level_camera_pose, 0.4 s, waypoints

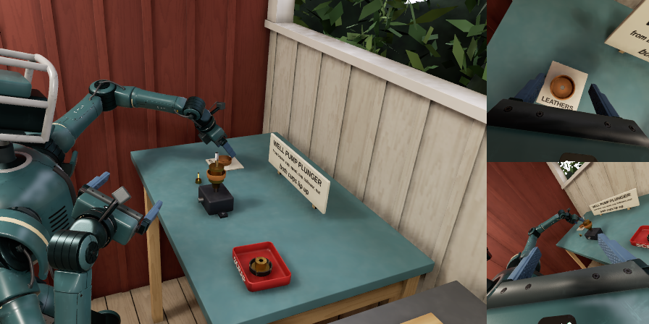R -202 474 761, 21 7 98, 90 38 -22, 110. L -30 681 1416, 49 81 31, 54 0 -84, 85. Base. Camera 748, 2 46 89, 100 -5 0
R449619440521507598590538478110 L492670604549581531554500416085 B500500500

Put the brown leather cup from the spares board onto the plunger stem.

L492674605549581532554500416085
